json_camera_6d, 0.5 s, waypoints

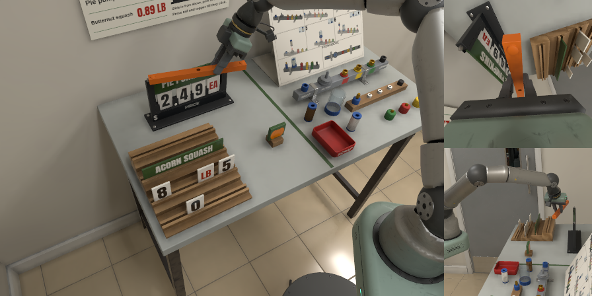R -15 -229 950, -51 64 57, 27 75 -60, 21. Camera 807, 4 -63 -77
{"arm": {"position": [-0.015, -0.229, 0.950], "rotation": [0.819, 0.150, 0.554, 0.271, 0.749, -0.604], "gripper": 0.021}}

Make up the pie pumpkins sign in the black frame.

{"arm": {"position": [-0.048, -0.278, 0.991], "rotation": [0.747, 0.010, 0.665, 0.478, 0.687, -0.548], "gripper": 0.000}}
